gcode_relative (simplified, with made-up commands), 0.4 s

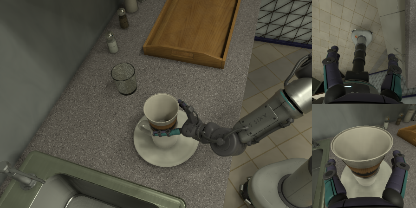R 447 -418 1054, 13 -94 -33, -99 -14 0, 83, tips 0 -57 92, 8 54 94, -8 54 94. L 275 -22 1164, 0 0 -100, 0 -100 0, 83, tips 0 50 96, 8 -49 97, -8 -49 97. Camera 665 -167 1607, -33 -46 -82, -72 69 -9

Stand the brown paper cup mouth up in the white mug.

T1 G91 G1 X-9.3 Y62.0 Z19.2
T1 M100 (thumb) 0.0 -3.1 -3.1
T1 M100 (index) 0.0 5.4 -3.3
T1 M100 (middle) 0.0 4.9 -3.4
